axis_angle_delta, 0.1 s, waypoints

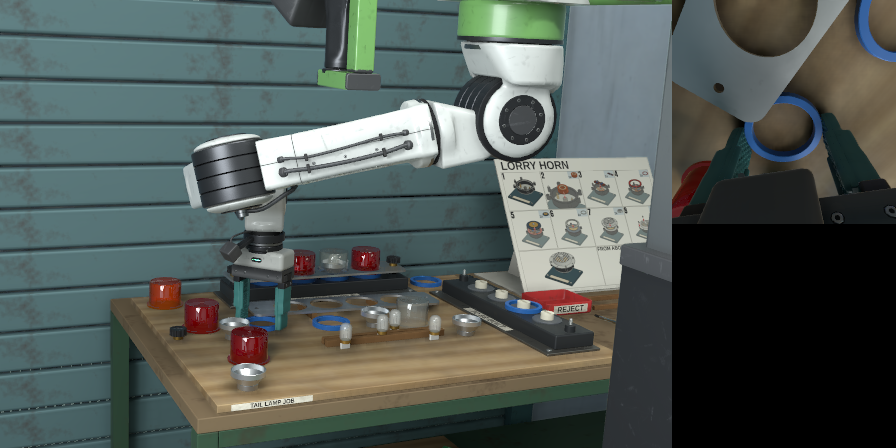R 709 200 30, 0 0 -100, -74 -68 0, 65. Base. Camera -745 737 511, 89 -41 -20, -41 -91 5

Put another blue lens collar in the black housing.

position: -1.5 0.0 1.9; rotation: -0.60 -0.73 0.32 0.5; gripper: 6.0
base: 0.1 0.0 0.0
